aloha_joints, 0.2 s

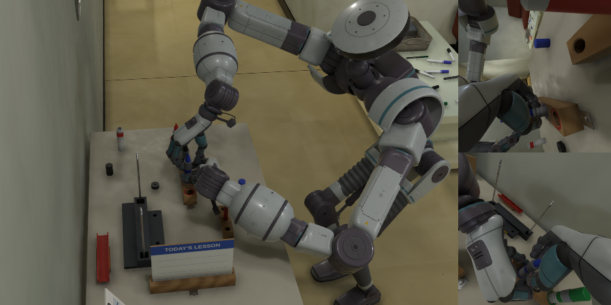R joints 148 37 -111 115 -114 73 -91, 744 -57 121, -1 -1 -100, 100 -8 -1, 36, tips 21 29 153, 34 87 154, 9 85 155. L joints 93 35 -54 97 116 -66 -126, 744 -52 72, 43 -74 -52, 87 50 0, 17, tips 21 -39 153, 33 -76 154, 9 -75 155. Torso joints 287. Base. Camera 1307 1384 1384, -35 -70 -62, -91 41 4
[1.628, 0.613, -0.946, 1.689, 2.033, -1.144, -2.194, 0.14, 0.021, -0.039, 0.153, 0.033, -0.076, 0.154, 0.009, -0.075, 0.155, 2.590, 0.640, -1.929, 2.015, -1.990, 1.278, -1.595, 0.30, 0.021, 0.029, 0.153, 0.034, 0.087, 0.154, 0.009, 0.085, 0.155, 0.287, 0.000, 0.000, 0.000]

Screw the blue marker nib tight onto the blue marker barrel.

[1.628, 0.613, -0.946, 1.688, 2.033, -1.144, -2.195, 0.02, 0.025, -0.054, 0.149, 0.032, -0.066, 0.151, 0.008, -0.070, 0.153, 2.579, 0.732, -1.926, 2.013, -1.943, 1.015, -2.017, 0.28, 0.021, 0.032, 0.153, 0.033, 0.086, 0.155, 0.009, 0.084, 0.155, 0.287, 0.000, 0.000, 0.000]
